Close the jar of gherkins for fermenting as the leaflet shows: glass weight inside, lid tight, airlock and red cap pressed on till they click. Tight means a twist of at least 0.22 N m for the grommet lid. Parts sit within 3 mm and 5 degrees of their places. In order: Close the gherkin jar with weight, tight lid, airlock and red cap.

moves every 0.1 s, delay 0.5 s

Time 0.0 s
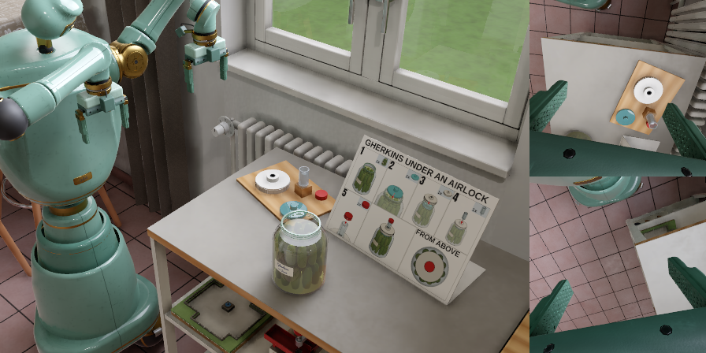C535 R395719610500600500573500568110e360673546 L461706653499600500574501568110e443648724

hold
B502500495
B506501483
R500500499 L500500499 B510503468
B515504453
B519504442
B521505435
B522505432
B522505435
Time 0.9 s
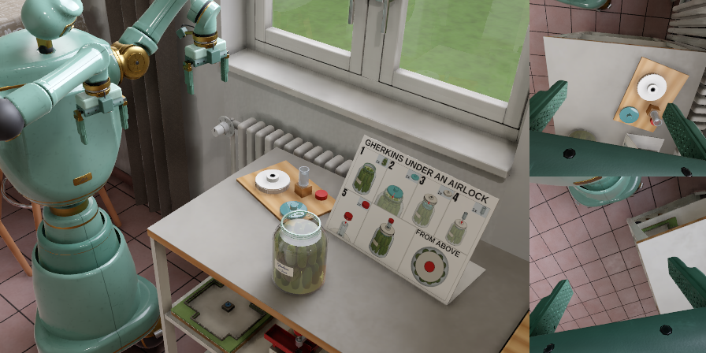C535 R395719607500600500575500566110e359673545 L462706648499600500576501565110e445648721

B520504441
B516503450
B512503464
B507502481
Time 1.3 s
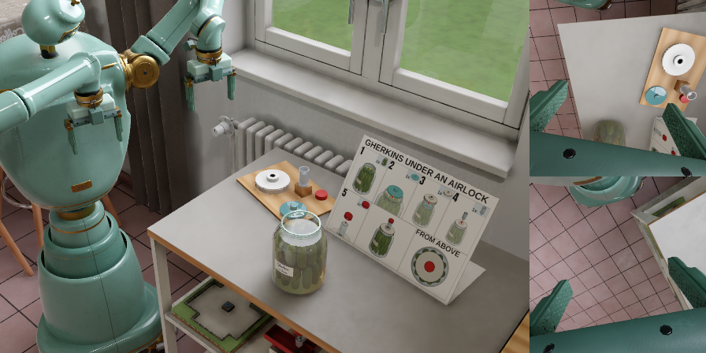C535 R392720591500600500587500549110e342673538 L466706617499600500588501548110e466648690

hold
hold
hold
hold
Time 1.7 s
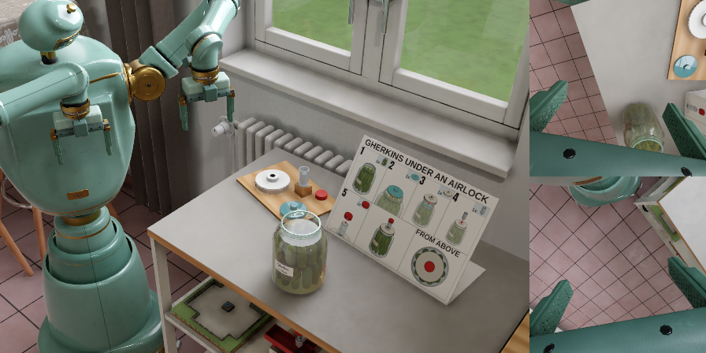C535 R387720579500600500594500535110e331673535 L465706594499600501594500534110e475648666

hold
hold
hold
L506497504e506509504
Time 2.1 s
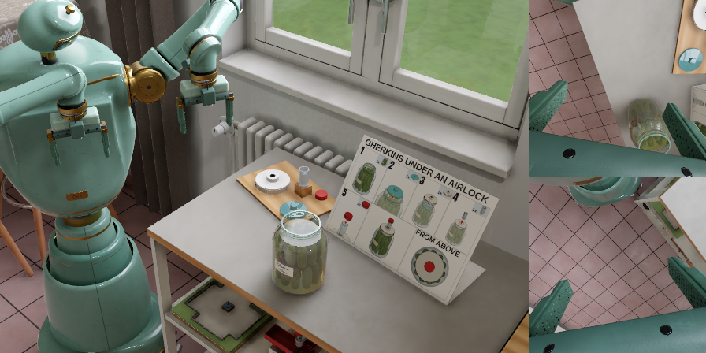C535 R387719579500600500594500534110e330673534 L465706593499600500594501533110e476648664

L508497504e507510504
Le503504501
hold
L498499500
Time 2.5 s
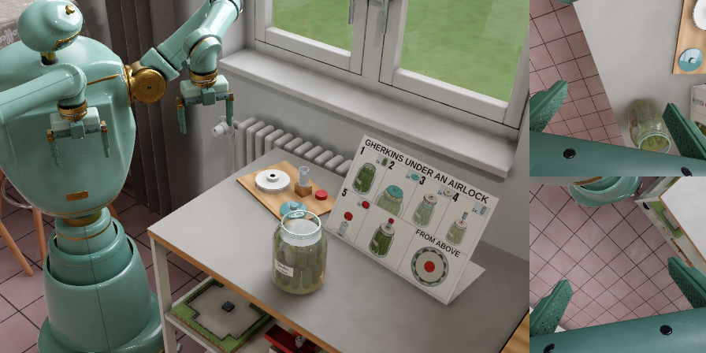C535 R387719579500600500594500534110e330673534 L465706593499600500594501533110e476648665

L499499500
hold
hold
L509508506500497500460
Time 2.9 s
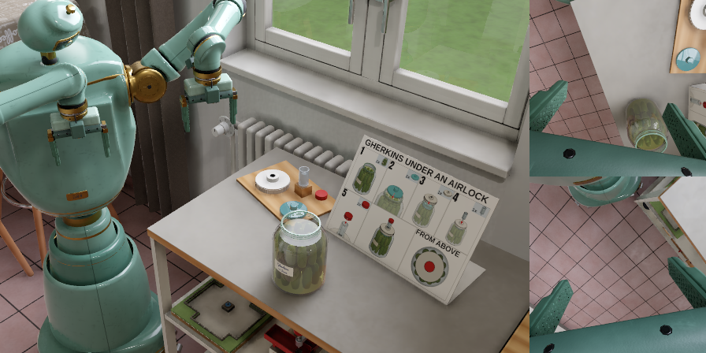C535 R387719579500600500594500534110e330673534 L467706594499600500594501533110e478651666

L519517511500494500460
L529524516499486500460
L535527519500478499463
L536528520500474499500e503519519
L536529519500473499500e501516517
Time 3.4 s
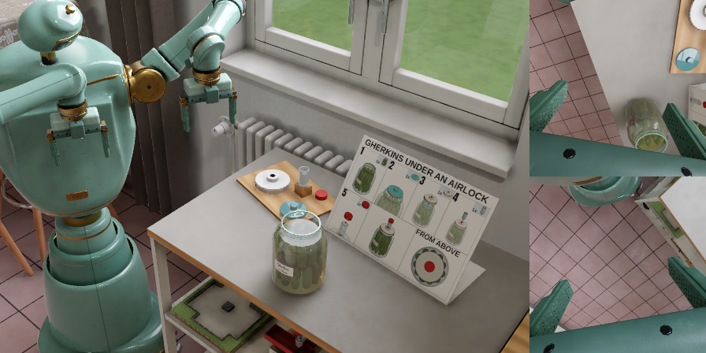C535 R387719579500600500594500534110e330673534 L467705594499600500594501533110e478651665

L536530519500473499500e498511514
L536530519500473499500e497507511
L536530519500473499500
L535532518500473499500
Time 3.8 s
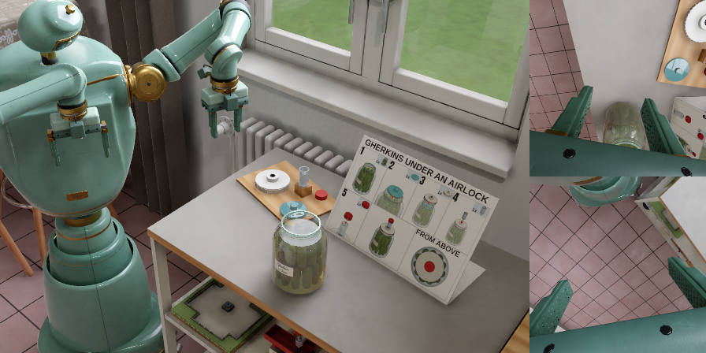C535 R387719579500600500594500534110e330673534 L480717601499600500583501556044e482662675

L533534517500473499500
L532535516500473499500
L530537515500473499500
L528540514500473499500
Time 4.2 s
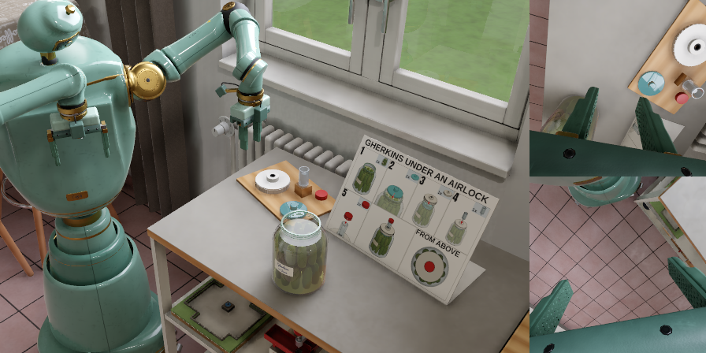C535 R387719579500600500594500534110e330673534 L496731608499600499554501584044e481666680

L524543512500473499500
L520545510500474499500e512520492
L515545507500475499500
L511543505500477499500
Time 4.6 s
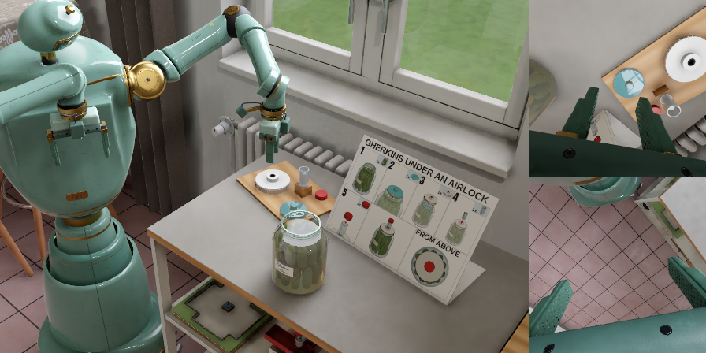C535 R387719579500600500594500534110e330673534 L509744614499600500521500598044e482668679

L506535503500485499500
L503523501
L501511501
L500503500499500499500
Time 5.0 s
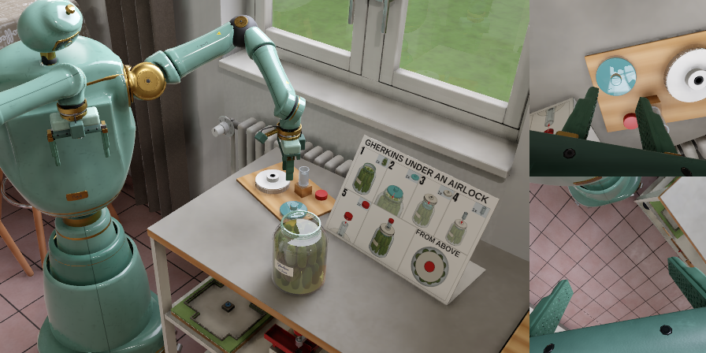C535 R387719579500600500594500534110e330673534 L520766620499600500477499597044e488677675

hold
hold
hold
hold
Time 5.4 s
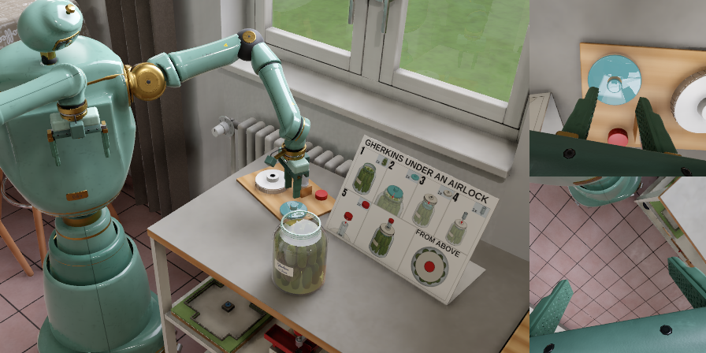C535 R387720579500600500594500534110e330673534 L522779621499600501460499592044e491683672

L500499500
L500498500
hold
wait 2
L502503500
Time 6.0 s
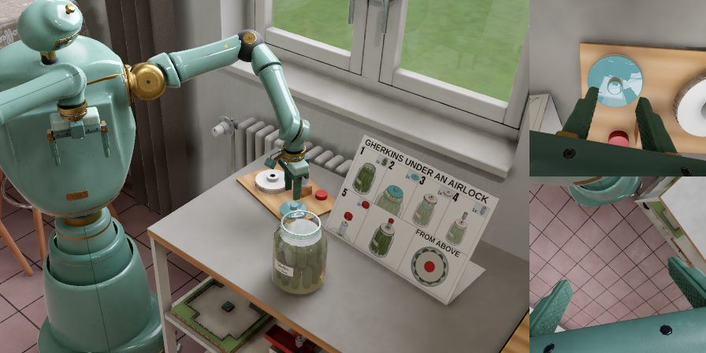C535 R387719579500600500594500534110e330673534 L522780621500600500460500592044e491683672

L505507499
L503514499
L501519500
L500520501
L500519501
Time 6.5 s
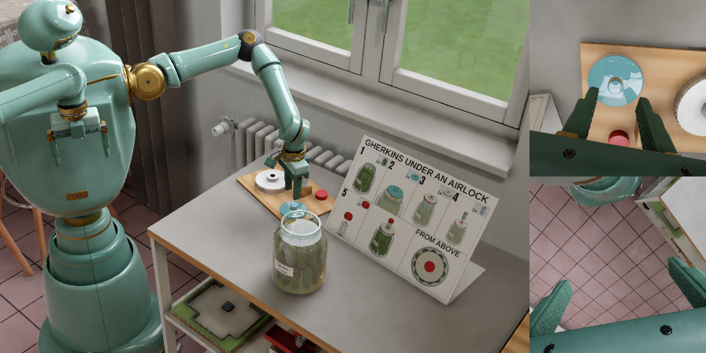C535 R387719579500600500594500534110e330673534 L523780621500600500460500592044e491683672

L499515500
L500510500
L500505500
hold
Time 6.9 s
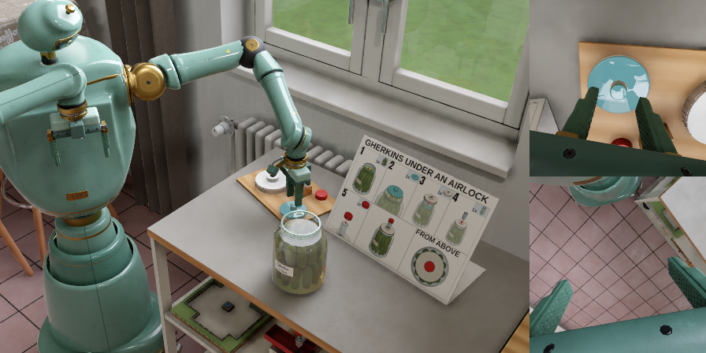C535 R387719579500600500594500534110e330673534 L524788620500600500460500592044e492689670

hold
L499500500500500500460
L499500500500500500460
L500499500500500500460
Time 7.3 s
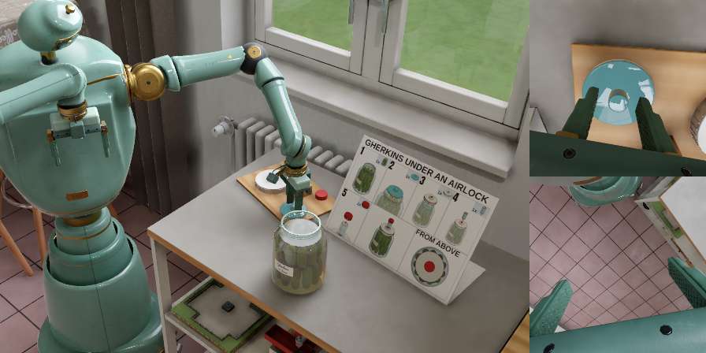C535 R387719579500600500594500534110e330673534 L524793620500600500460500592044e493692669

L500499500500500500490
L500497500500500500490
L500485499500500500490
L500471497
L499460492
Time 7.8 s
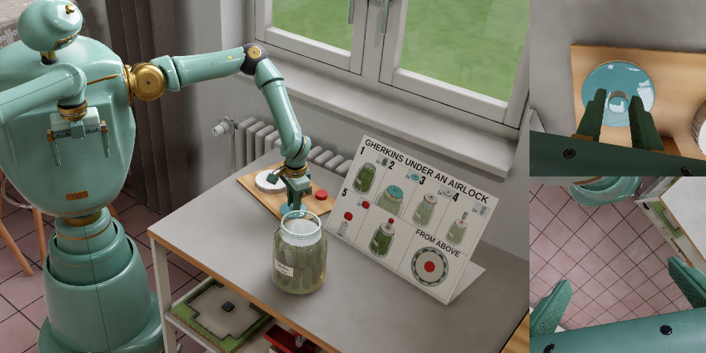C535 R387719579500600500594500534110e330673534 L523793620500600500460500592021e493692669

L499453487
L501453481
L501455476e500501500
L501457471
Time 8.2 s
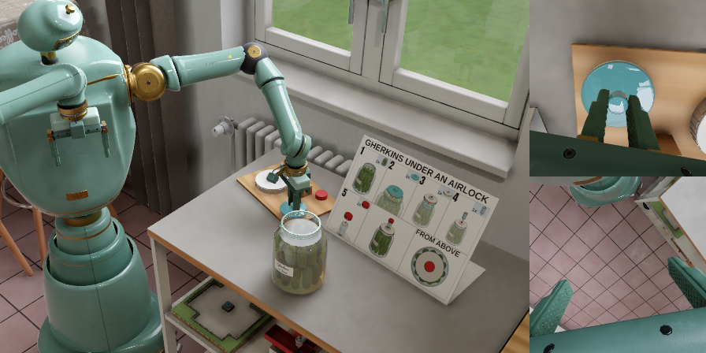C535 R387720579500600500594500534110e330673534 L524789620500600500460500592021e493688670

L501460468
L501464464
L502466462
L502470461e510558456
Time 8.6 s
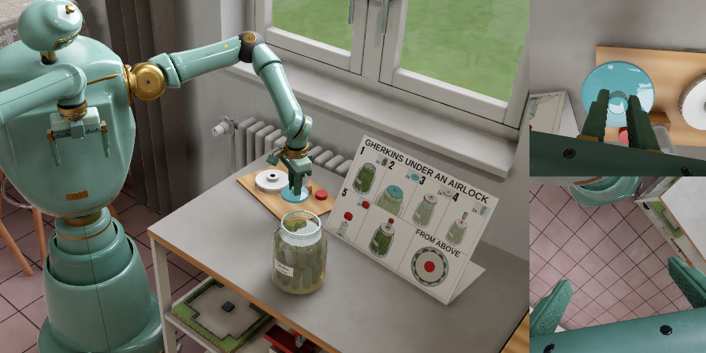C535 R387719579500600500594500534110e330673534 L524772615500600500460500592021e491683671

L503474459e506542446
L502475455e504517443
L502478453e502497445
L502482451e498490448
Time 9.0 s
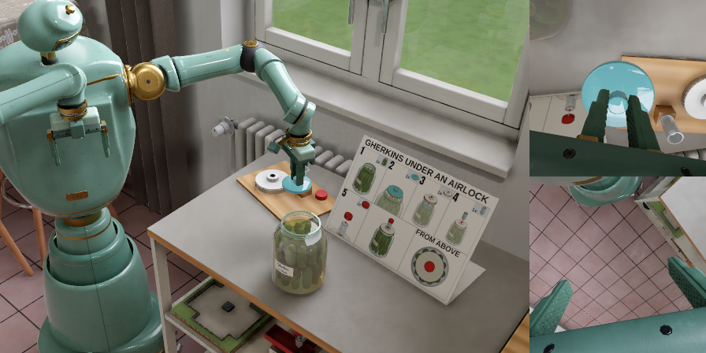C535 R387719579500600500594500534110e330673534 L524754600500600500460500592021e494692666

L502487450e494487449
L501499452e492488450
L501509457e489494456
L501516472
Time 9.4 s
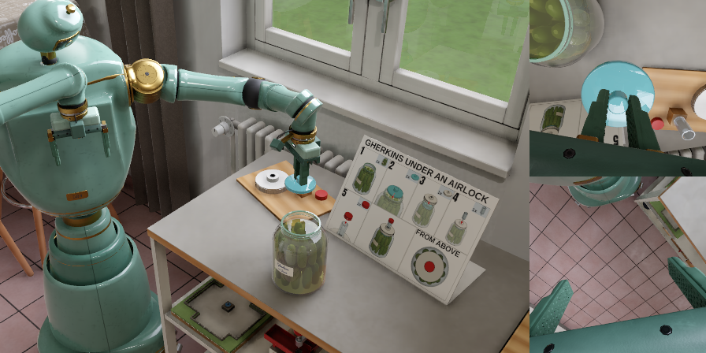C535 R387720579500600500594500534110e330673534 L525742583500600500460500592021e497709645

L501517488
L500511497
hold
hold
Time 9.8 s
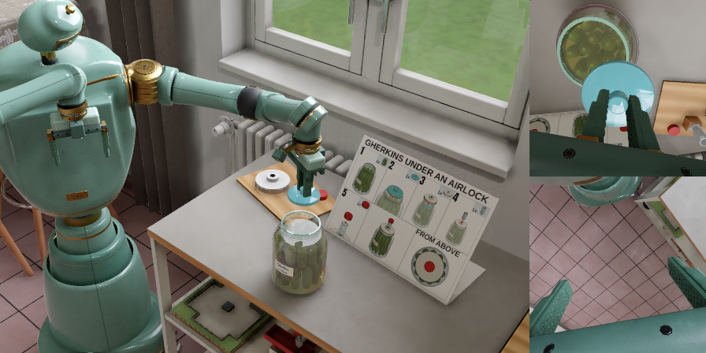C535 R387720579500600500594500534110e330673534 L526738559500600501460499592021e493703618

hold
hold
hold
L496501497
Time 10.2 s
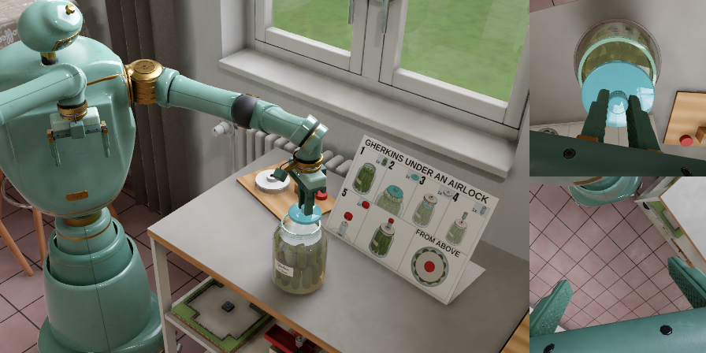C535 R387719579500600500594500534110e330673534 L526744554500600500460500592021e491706615

L493503495
L494503496
L496502497
L498508499
L499516500
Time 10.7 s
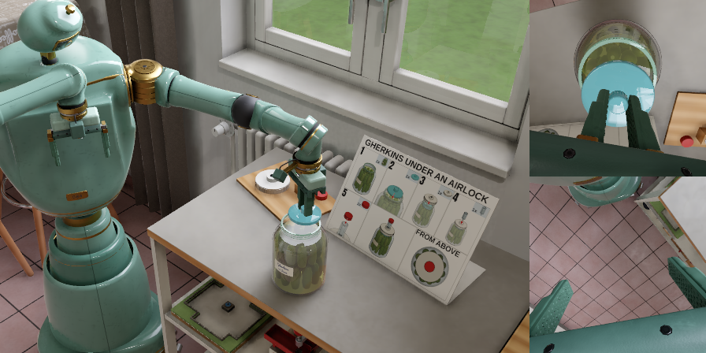C535 R387720579500600500594500534110e330673534 L526744553500600500460500592021e491706615

L500518500
L500516500
L499512501
L499509501
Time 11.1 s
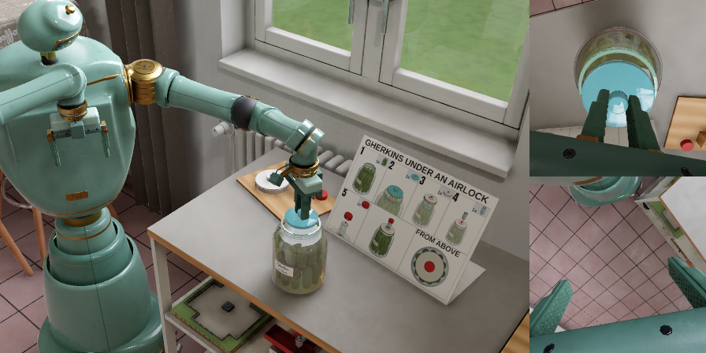C535 R387719579500600500594500534110e330673534 L524746551501600500460500592021e491707615

hold
hold
hold
hold
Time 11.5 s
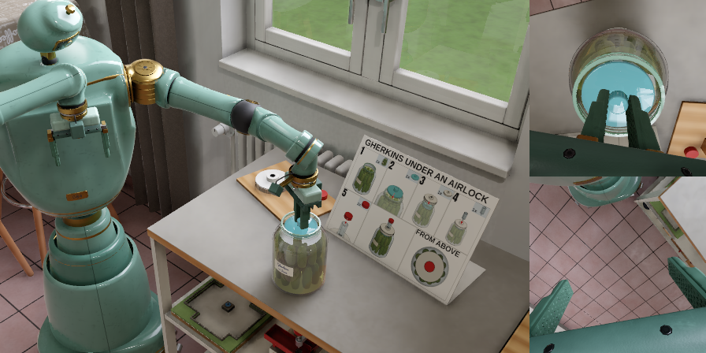C535 R387720579500600500594500534110e330673534 L524754551500600500460500592021e491711615

L500499500
L500501500
L499503500
L499499500
hold
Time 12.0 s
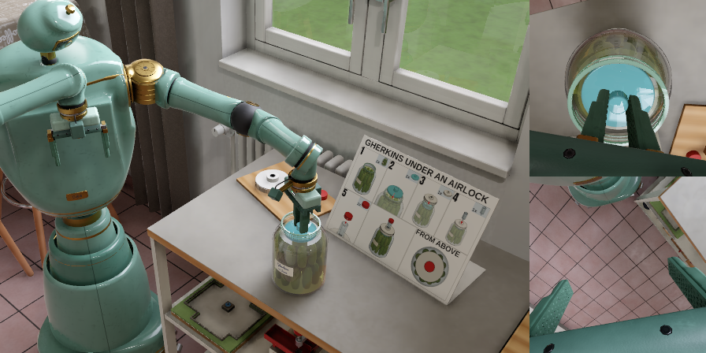C535 R387720579500600500594500534110e330673534 L524756552500600500460500592021e491711616

hold
L500499501
hold
hold
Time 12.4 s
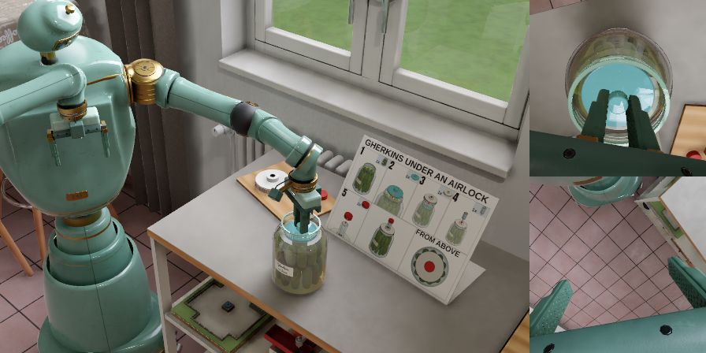C535 R387719579500600500594500534110e330673534 L524756551500600500460500592021e491711615

L499499500500500500515
hold
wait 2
L500499501
L500490502
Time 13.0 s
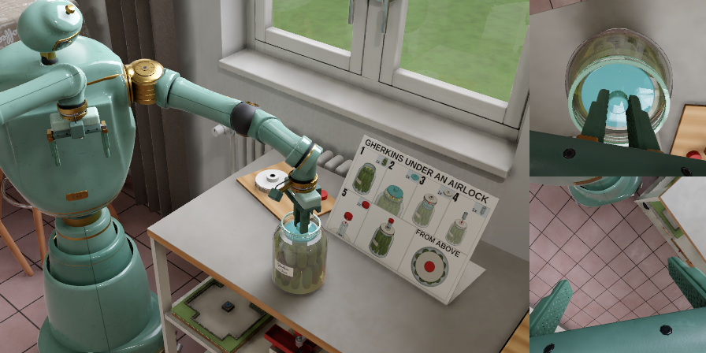C535 R387720579500600500594500534110e330673534 L524756551500600500460500592022e491711615

L499479503
L497478516
L494483532
L493491544
L492497549500500501504
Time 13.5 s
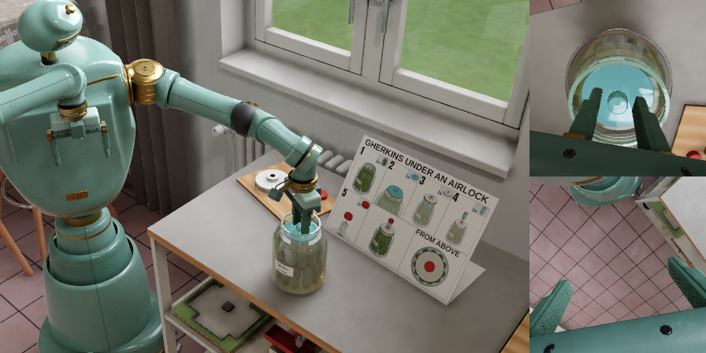C535 R387720579500600500594500534110e330673534 L524755551500600500460500592036e491711615

L491502551
L491505552501500501505
L491507552
L491509552500500501506
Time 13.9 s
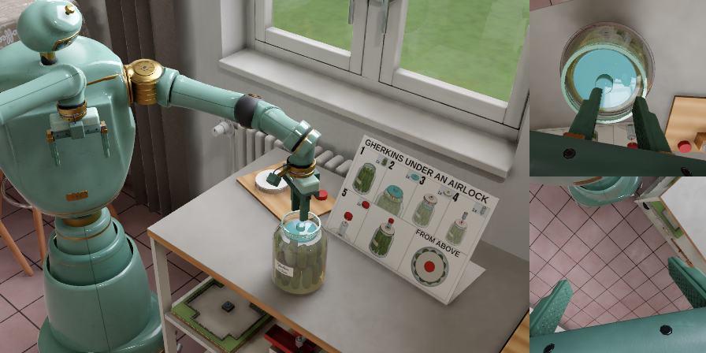C535 R387720579500600500594500534110e330673534 L523747561501600500460501592036e495708630

L491510551
L491511551500500501505
L491513551
L491514550501500501505
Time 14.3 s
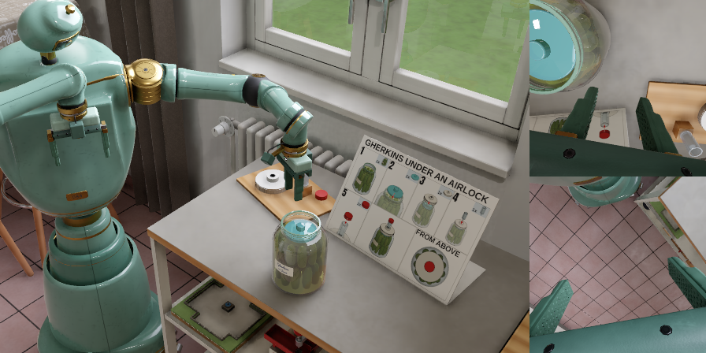C535 R387720579500600500594500534110e330673534 L519748583501600500460501592045e497702655

L491515550e478477532
L492516549e477483531
L492517548
L492519548
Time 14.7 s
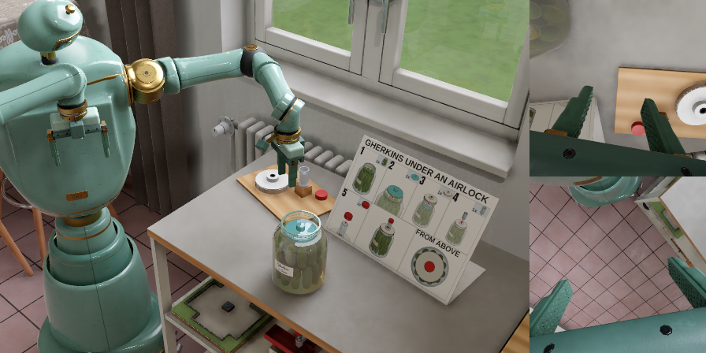C535 R387720579500600500594500534110e330673534 L517753602501600499460501592056e492691671

L492522547
L492524545e481498520
L493528541e485504517
L494531536
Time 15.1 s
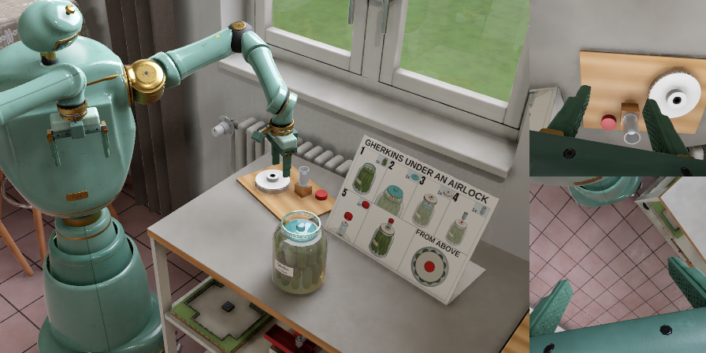C535 R387719579500600500594500534110e330673534 L513760627501600500460500592061e480679689

L496528525
L498522513500500500500
L498513505
hold
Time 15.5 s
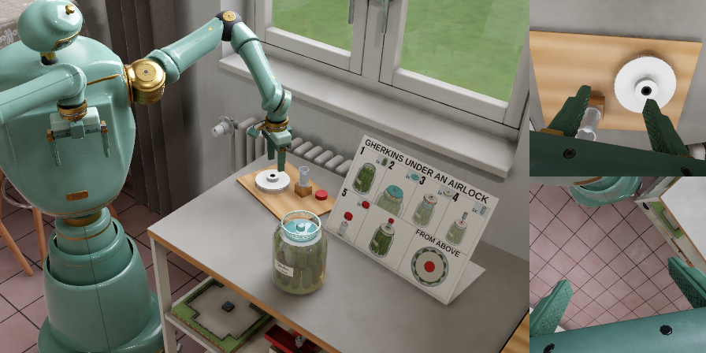C535 R387720579500600500594500534110e330673534 L510769645500600500460500592061e474677696

hold
L500505500
L500511500
L500516499
